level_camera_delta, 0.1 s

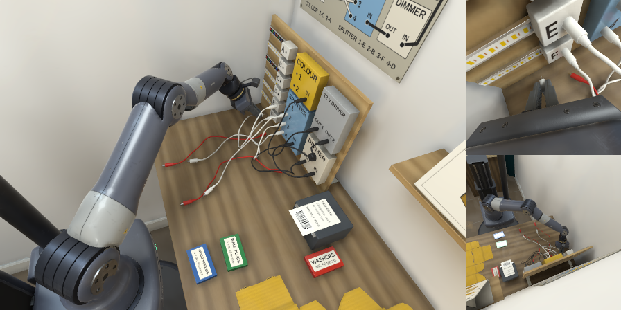R 111 668 787, 64 77 7, 10 0 -99, 11. Base. Camera 719, 2 76 65, 100 -2 0

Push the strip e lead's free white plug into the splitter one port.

R475458491499494501489 B500500500
